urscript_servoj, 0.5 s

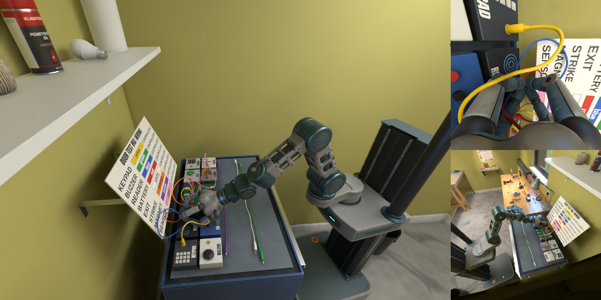R joints -10 3 22 112 14 -13 56, 809 21 1034, 86 -13 -49, 24 -75 61, 6, tips 0 -13 156, 13 0 157, 0 13 157, -13 0 156. Torso joints 594. Base. Camera 771 561 1676, -19 -81 -55, -97 23 -1
servoj([-0.1779, 0.0566, 0.3896, 1.9505, 0.2424, -0.2320, 0.9811])
rq_move(245)
set_thumb([0.000, -0.013, 0.156])
set_index([0.013, 0.000, 0.157])
set_middle([0.000, 0.013, 0.157])
set_ring([-0.013, 0.000, 0.156])
set_torso([0.594])
set_base([0.000, 0.000, 0.0000])

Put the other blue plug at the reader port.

servoj([-0.1767, 0.0561, 0.3889, 1.9500, 0.2383, -0.2225, 0.9783])
rq_move(255)
set_thumb([0.000, 0.012, 0.138])
set_index([-0.026, 0.000, 0.124])
set_middle([0.000, -0.026, 0.124])
set_ring([0.024, 0.000, 0.126])
